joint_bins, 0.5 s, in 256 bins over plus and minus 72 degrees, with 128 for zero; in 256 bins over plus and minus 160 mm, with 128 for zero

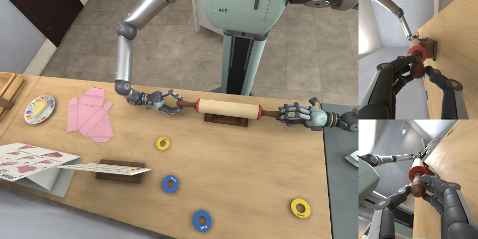R joints 40 53 -62 81 -61 65 146, 435 -151 80, -21 98 -1, 66 14 -74, 29, tips 0 -23 145, 23 16 145, 0 24 147, -23 14 145. L joints -39 77 -5 104 -14 63 25, 344 279 79, 21 -98 -4, 10 7 -99, 30, tips 0 23 144, 23 -14 145, 0 -24 146, -23 -15 145. Torso joints 765. Base. Camera 776 148 806, -32 -32 -89, -42 89 -17

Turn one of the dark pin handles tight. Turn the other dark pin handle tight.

137 134 108 134 158 132 41 82 128 123 128 128 136 129 128 131 128 128 137 129 136 116 137 125 93 126 216 80 128 132 128 128 119 129 128 124 128 128 119 129 129 128 128 128
